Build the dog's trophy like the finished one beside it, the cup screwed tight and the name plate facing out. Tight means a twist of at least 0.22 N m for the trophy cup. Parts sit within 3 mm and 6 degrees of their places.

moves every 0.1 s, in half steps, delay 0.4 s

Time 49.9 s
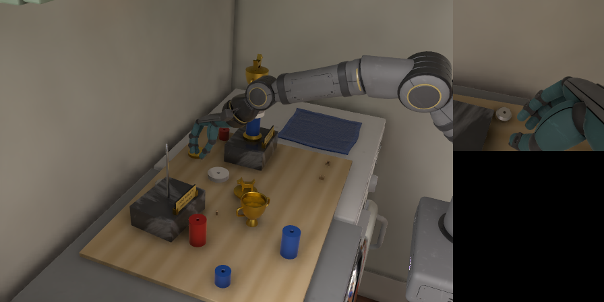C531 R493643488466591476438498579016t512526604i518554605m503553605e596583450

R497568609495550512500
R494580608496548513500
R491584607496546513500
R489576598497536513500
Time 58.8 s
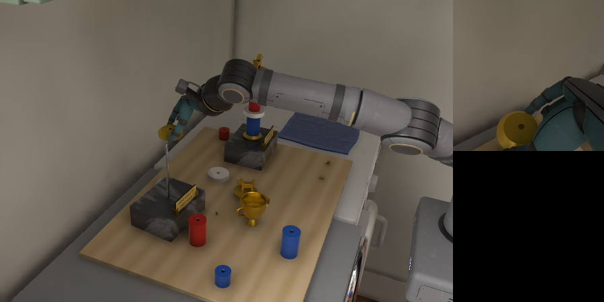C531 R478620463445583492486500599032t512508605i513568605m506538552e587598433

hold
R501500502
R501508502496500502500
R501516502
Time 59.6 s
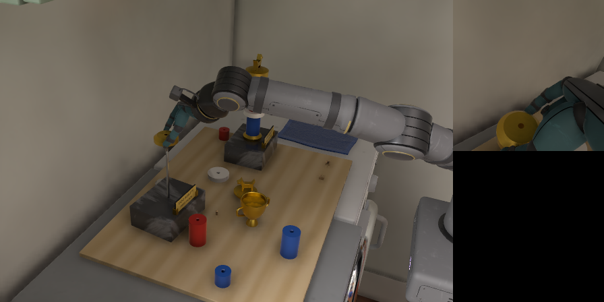C531 R478622462444583492487501599032t514509604i513568605m506538552e586599433

R499604503t500509499
R501614502
R501620502
R501616502
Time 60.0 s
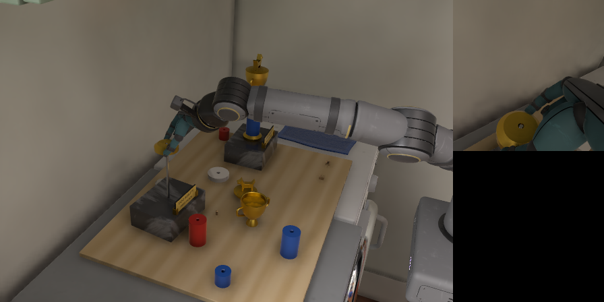C531 R478630462444582491487501599032t514508604i513568605m506538552e587599430

R502598504
R501572502
R501544502
hold
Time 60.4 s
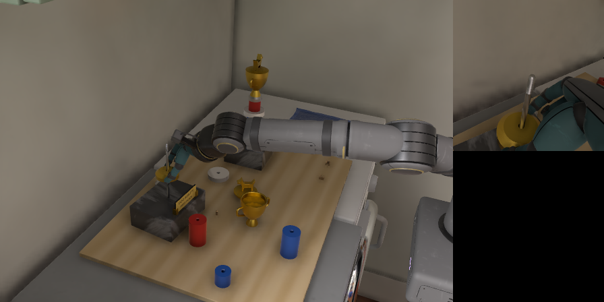C531 R477648462444582491487501599032t514508604i512568605m506538552e586604426

hold
hold
hold
hold
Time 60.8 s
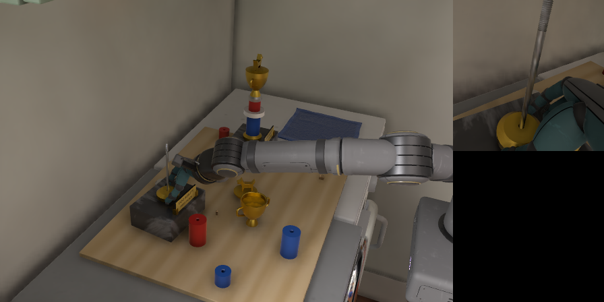C531 R477657462444582491487501599032t514508604i512568605m506538552e586608425

R501500502t500505500i501496500
R501502502t500499500i500499500
Ri500501500
Rt500499500i500502500
Rt500498500i499503500
Rt500497500i499504500
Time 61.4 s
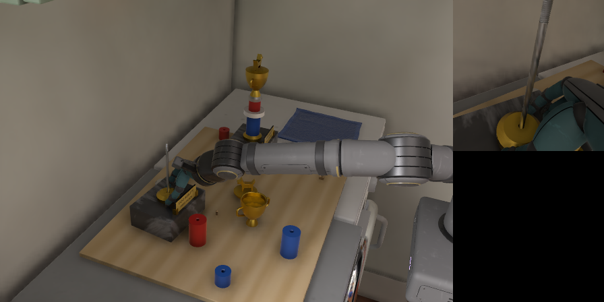C531 R478658462444582491487501599033t514508604i513568605m506538552e586608425

Rt500493500i500510500m500499504
Rt500495500i500512500m500498506
Rt500498500i500512499m500498506
R502496504i500508499m500500505
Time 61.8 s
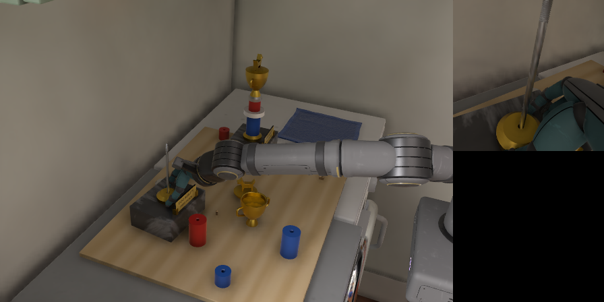C531 R478658462444582491487501599036t513506604i513569605m506538552e586608425

R509472504498494501500t500498500i500508499m500501504
R520442504499488498500i500504499
R536408504499476498500i500498500e541412493
R548388502501466497500i500495501e557388502
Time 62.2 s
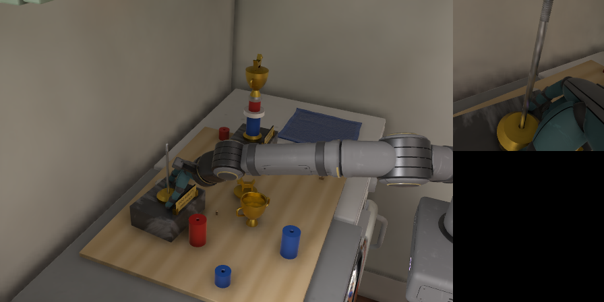C531 R478658462444582492487501599045t513501604i513580605m506536559e586608425

R557378502501458497500m500500501
R564380499501452497500
R570388496500450500500
R574398492500450500500
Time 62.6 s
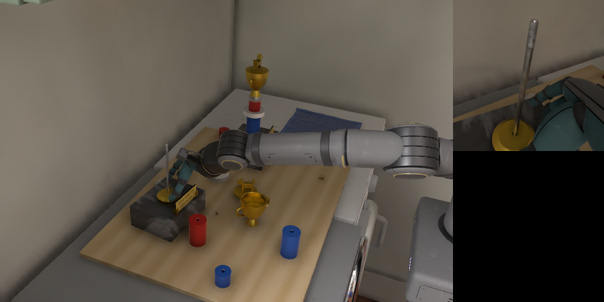C531 R482647462446583486477502597049t513499604i513582605m506537562e591597424

R580410486500450500500
R588422483500450500500
R595440475499448503500
R598456468497448504500
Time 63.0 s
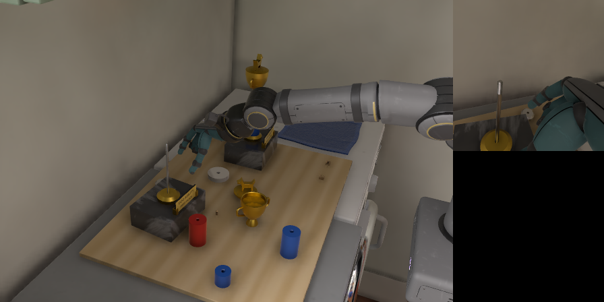C531 R491631462450583474456502590048t513499604i513580605m506537563e604577431

R601480460496448504500
R600500454496450504500
R596524450494450505500
R589542446493450504500
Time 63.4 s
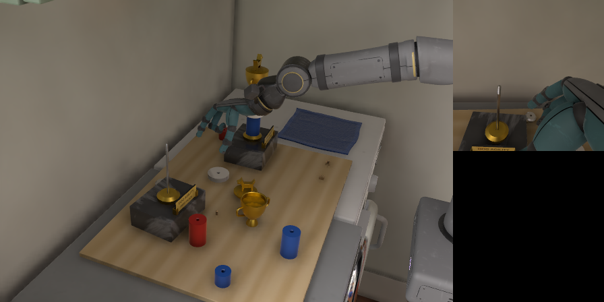C531 R505619458458583462433501575048t513499604i513580605m506537563e620566441

R581560443491450505500
R573576441488450504500
R565592443487450505500
R561606447487452505500
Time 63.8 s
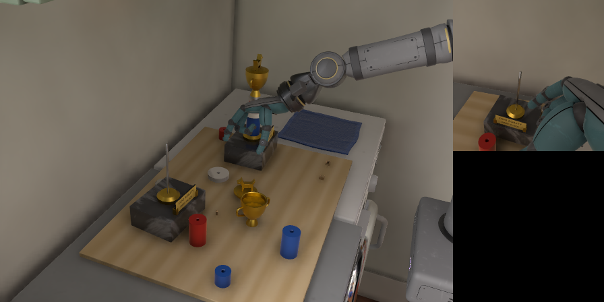C531 R520620450468580450416500554048t513499604i513580605m506537563e633561447

R555616459486454507500
R551618472488460506500
R544608489489468505500
R536588500492478502500e428524496
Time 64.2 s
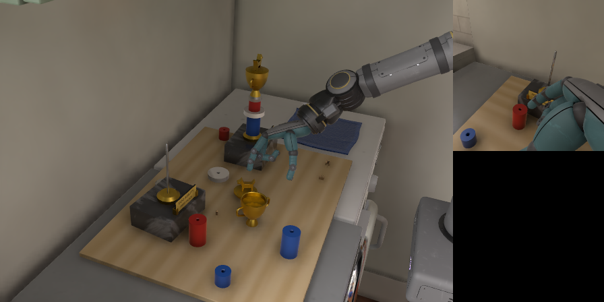C531 R533632440482577438404501530048t513499604i513580605m506537563e634561448

R525558505494486501500
hold
hold
hold
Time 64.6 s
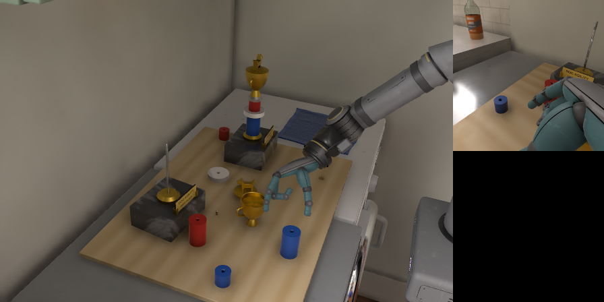C531 R541650435494572431400500509048t513499604i513580605m506537563e622565448

hold
hold
hold
hold
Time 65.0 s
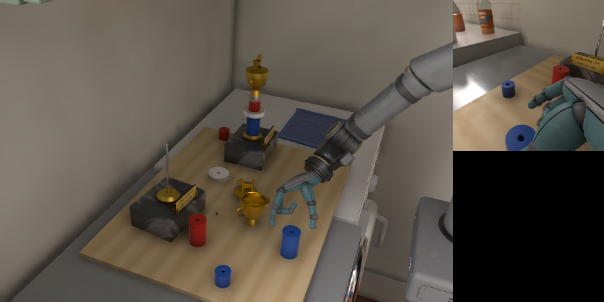C531 R543655436497570429400500504048t513499604i513580605m506537563e618566447

R498500501
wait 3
R501518502t500504500i500497500
R501534502502500499500t500509500i500492500
R501538502t500513500i500488500
R499528503t500512500i500489500
Rt500511500i500489500
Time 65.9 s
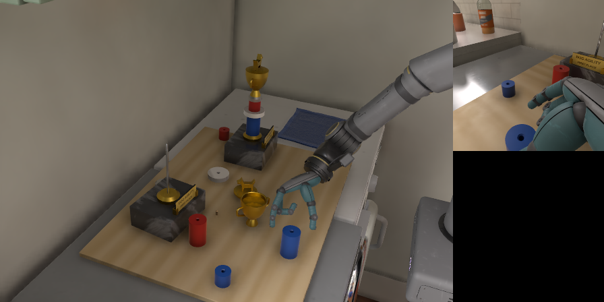C531 R543655436497570429400500504047t513499604i513580605m506537563e618566447

Rt500509500i500490500
R500502500t499500500i500497500
Rt500504499i500494499m500500498
Rt500510498i501489497m500500497
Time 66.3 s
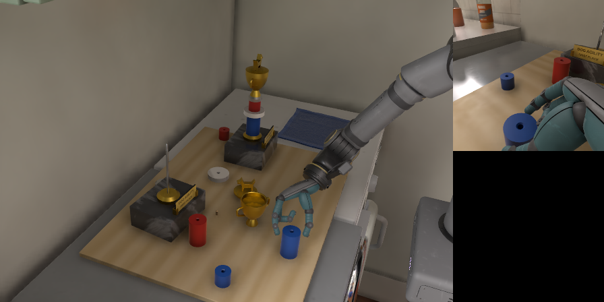C531 R543660436497571430400500504026t513513604i513566606m506537563e614568447

Rt501512498i501489498
R499496503t501514497i502487497m500500497
R492474506500502500500
R480448514500504500500i501487497m500500497
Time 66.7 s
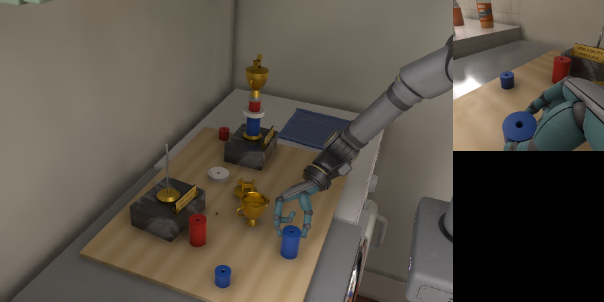C531 R543661436497571430400500504021t513516604i513561605m506537560e614568447

R458424523500508500500
R438408533500512500500
R421402538500516500500m500500498
R410402543500520500500
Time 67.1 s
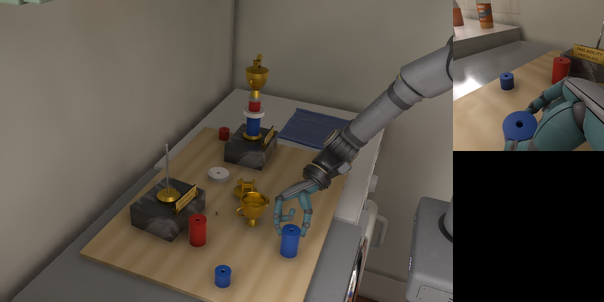C531 R542658436497571430400500505020t513516604i513561605m506537558e616567447

R405404543498524501500
R401406543499526503500m500500498
R400410542501528502500
R397412541501528502500
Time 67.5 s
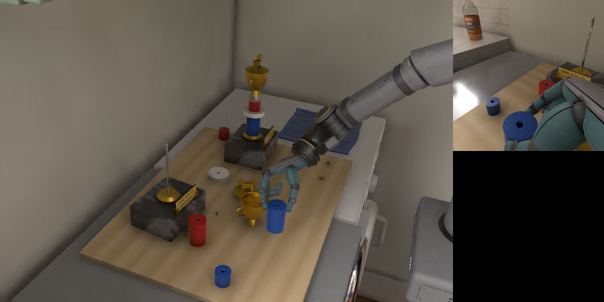C531 R531644442492571430401501512020t513516604i512561605m506537555e619566447

R395414540500530500500
R392418539498532501500
R389420538498532501500e441536485
R387426539501530502500
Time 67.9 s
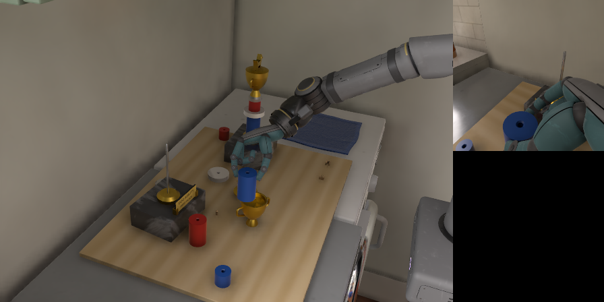C531 R515629448482571432403500526020t513516604i512561605m506537553e616567447

R383432539501528502500
R383444539501526502500
R396464539499522503500
R418484537498516501500
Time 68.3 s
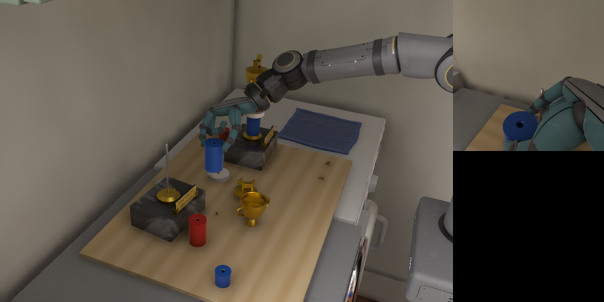C531 R496615455470571437410501543020t513516604i512561605m506537553e607572446

R449496528
R473500518
Rt500513498m500501499
hold
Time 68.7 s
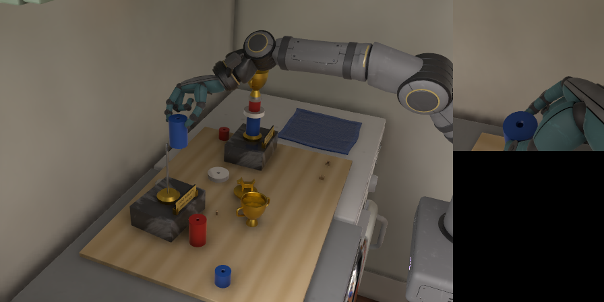C531 R481610461464571440415500552020t513516604i512561605m506537553e594584448

hold
hold
R502506499501500502500
R502514499
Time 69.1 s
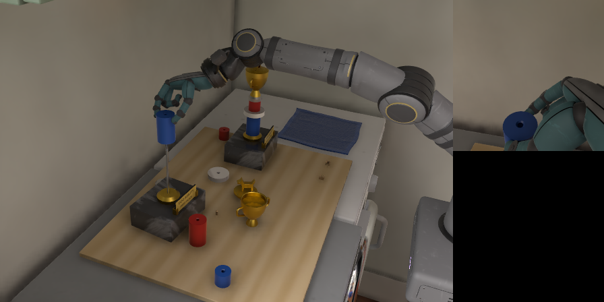C531 R477610463462571440416500554021t513516604i512561605m506538553e591589451

R502522499
R503532501
R503552501
R501574502
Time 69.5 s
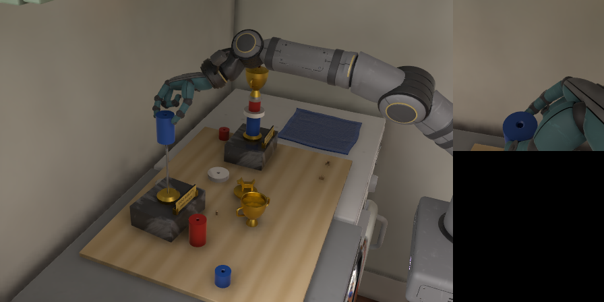C531 R477611462462571441416500554021t513516604i512561605m506538552e591588450

R501594502
R501608502e491512496
R502612504e487518497
R501608502
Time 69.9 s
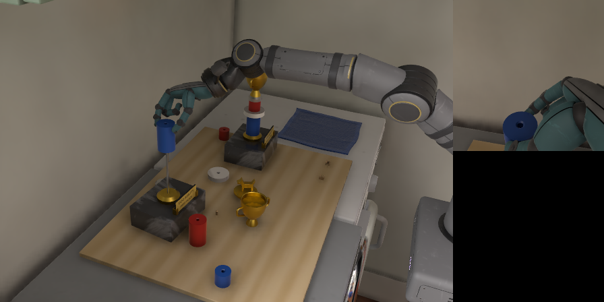C531 R477618462462571441416500554021t513516604i512561605m506538552e592588449

R501588502
R501566502
R501538502
hold
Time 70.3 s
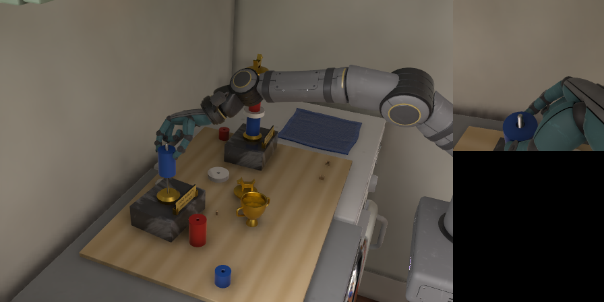C531 R477635462462571441416500554021t513516604i512561605m506538552e590590449

R501506502
hold
hold
hold
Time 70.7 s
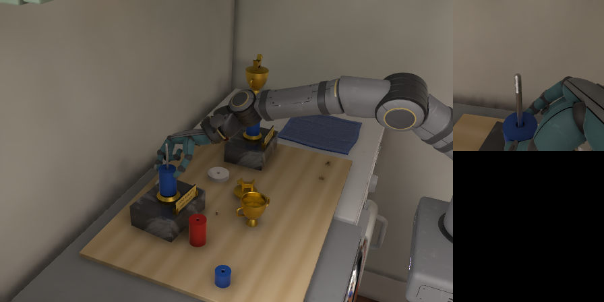C531 R477643462462571441416500554021t513516604i512561605m506538552e589592450

hold
hold
hold
R503496501
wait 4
R501500502t500507499i501493499
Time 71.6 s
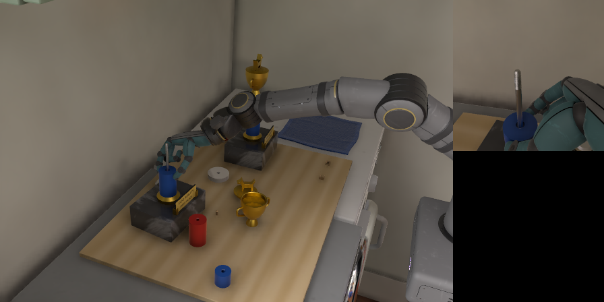C531 R477643462462571441416500554021t513516604i512561605m506538552e589592450

R501502502t501500500i500499500
Rt500499500i500501500
Rt500499500i500502500
Rt500498500i500502500
Rt500497500i500502500
Rt500494500i500506500m500499504
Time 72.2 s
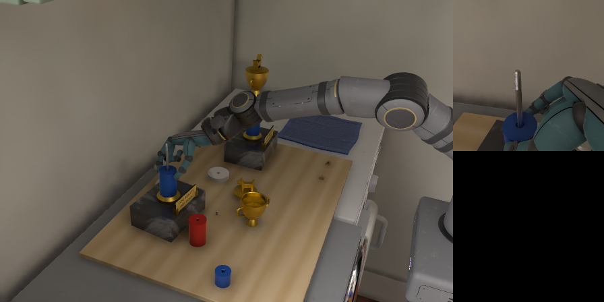C531 R478643462462571441416500554023t513514604i512562605m506538552e589592450

Ri500506500m500498506
Rm500498506
Rm500500505
R502500504t500498500i500502500m500501504
R513508521502498499500t500493500i500507500
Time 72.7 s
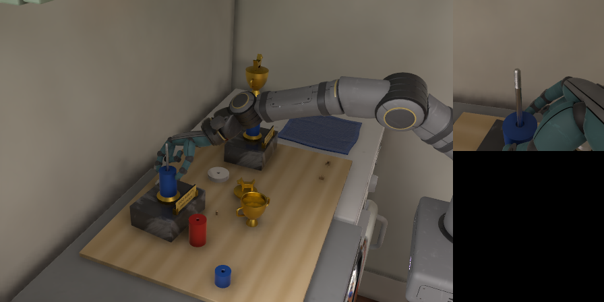C531 R478644462462571441416500554030t513510605i512567605m506537555e589592450

R527516545502494499500t500488500i500512500
R544526574504490498500t500484499i501515499
R558534594507488496500i501512499
R566540604511490495500
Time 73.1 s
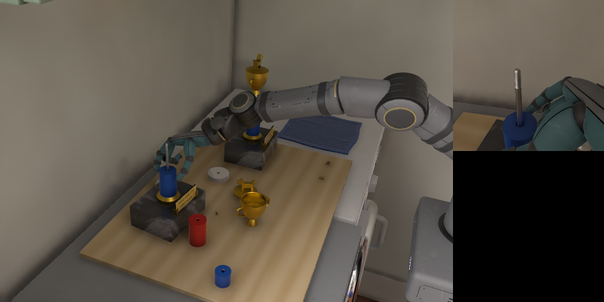C531 R478644463462571441416500554034t513507605i512571605m506537561e589592450

R568544609513496491500m500500501
R568548609517502489500t500499500
R569552606521510487500e507496519
R567556603522518486500
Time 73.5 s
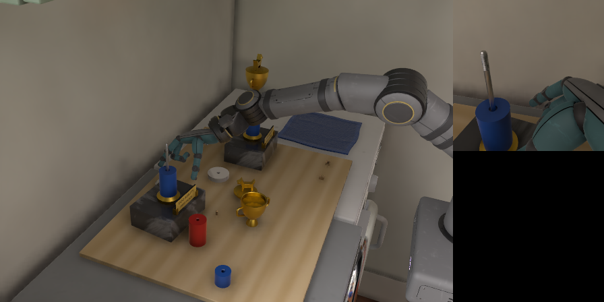C531 R484648473465573441413499550059t513491604i513588604m506537562e590591457

R565558597521522485500
R558554585516520487500
R548546568511516490500
R531530545508510494500
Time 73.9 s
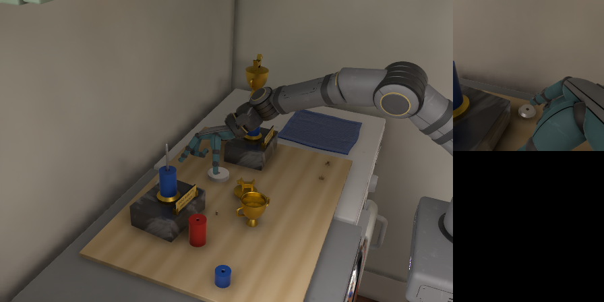C531 R495656491469580449414499551060t513490603i513587604m506537563e592590461

R516516523
hold
hold
hold
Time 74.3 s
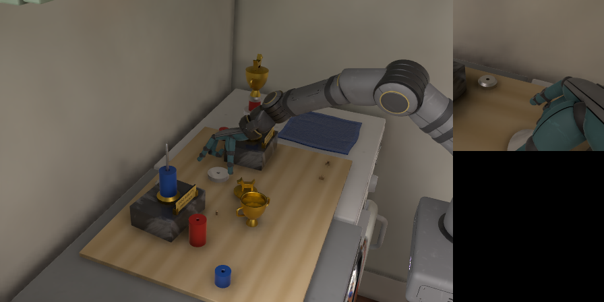C531 R504664504469586459420500560060t513490603i513587604m506537563e592590463

hold
hold
R500518500498500501500t500504501i499497501
R499534498t500510501i499492501
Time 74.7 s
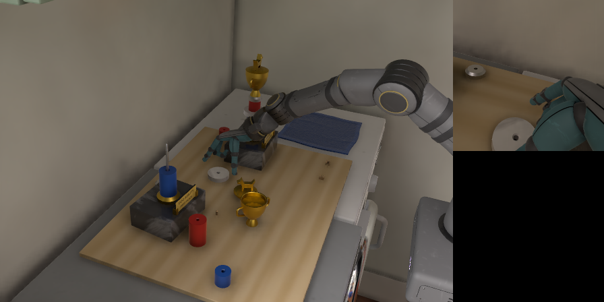C531 R505666505470587461421500561060t513490603i513587604m506537563e592590463

R500538500t500513501i500488501
R500530500i500489500
Rt500508500i500491499
Ri500497500
Rt500502498i500501500
Rt500496500i500497500
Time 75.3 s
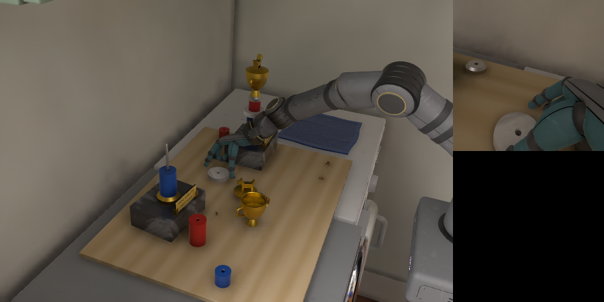C531 R505670505470586460421500561045t513499605i513577606m506537563e591592464

Rt500502501i500491500m500500498
R500500500t500510500i501484498m500500497
Rt500513500i501485498
Rt500514499m500500497
